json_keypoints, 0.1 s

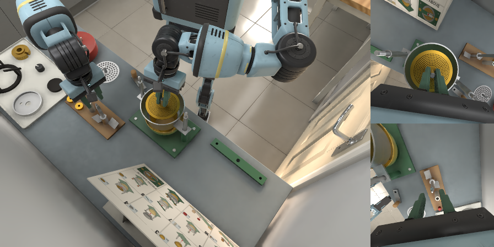R 524 -170 174, 0 0 -100, 90 -44 0, 35. L 458 35 181, 26 -3 -97, -11 -99 0, 11. Base. Camera 832 217 884, -42 -11 -90, -32 95 3
{"right": {"points": [523.5, -170.0, 294.1, 499.0, -158.1, 174.1, 548.4, -181.9, 174.2]}, "left": {"points": [426.9, 38.4, 296.4, 456.4, 19.8, 180.5, 459.8, 50.9, 180.6]}, "base": [0.0, 0.0, 0.000]}

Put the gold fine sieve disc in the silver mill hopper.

{"right": {"points": [523.3, -170.1, 294.3, 498.8, -158.2, 174.2, 548.2, -182.0, 174.3]}, "left": {"points": [426.9, 38.4, 279.2, 456.9, 25.5, 163.3, 459.1, 45.4, 163.4]}}
